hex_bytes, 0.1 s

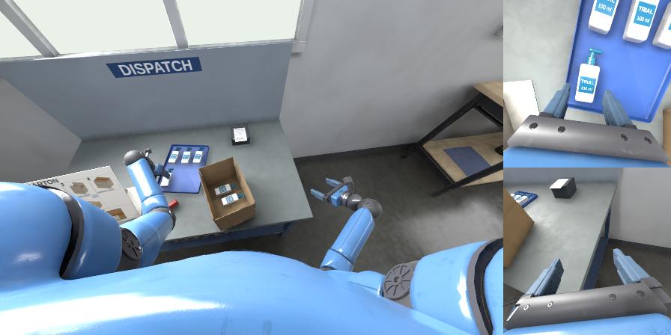R 339 740 358, -46 57 68, 83 0 56, 94. L -490 796 448, -1 98 19, 100 0 1, 60. Base. Camera 877, 0 84 53, 100 0 0

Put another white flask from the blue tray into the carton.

8008008008008008000118527F3889800800800680800800800
